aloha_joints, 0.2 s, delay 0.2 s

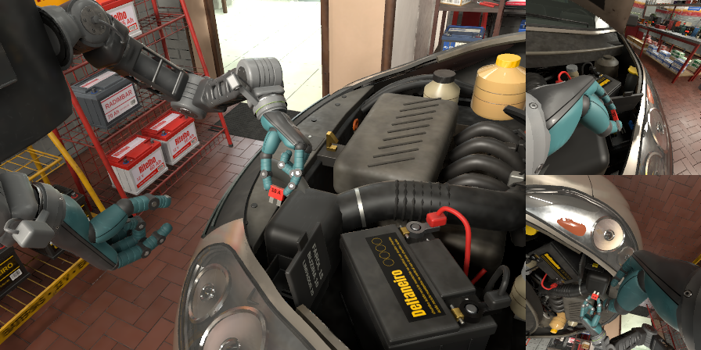R joints 78 62 -75 121 -78 55 -13, 489 -75 1018, 33 93 -16, -15 -12 -98, 17, tips 15 25 124, 16 69 125, 7 43 74, -10 40 66. L joints 16 38 -13 117 59 -67 41, 528 165 908, -4 -65 -76, -100 5 1, 11, tips 15 -32 124, 16 -70 125, 6 -45 63, -10 -42 56. Torso joints 269. Camera 830 -363 1367, -43 69 -58, 88 46 -10
[0.283, 0.670, -0.220, 2.038, 1.030, -1.172, 0.722, 0.11, 0.015, -0.032, 0.124, 0.016, -0.070, 0.125, 0.006, -0.045, 0.063, -0.010, -0.042, 0.056, 1.366, 1.077, -1.308, 2.109, -1.355, 0.962, -0.225, 0.17, 0.015, 0.025, 0.124, 0.016, 0.069, 0.125, 0.007, 0.043, 0.074, -0.010, 0.040, 0.066, 0.269]

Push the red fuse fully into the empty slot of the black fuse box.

[0.346, 0.649, -0.419, 2.101, 0.583, -1.227, 0.816, 0.00, 0.017, -0.050, 0.118, 0.018, -0.053, 0.121, 0.006, -0.045, 0.063, -0.010, -0.043, 0.056, 1.366, 1.076, -1.307, 2.106, -1.352, 0.964, -0.230, 0.17, 0.015, 0.025, 0.124, 0.016, 0.070, 0.125, 0.006, 0.043, 0.074, -0.010, 0.040, 0.066, 0.269]
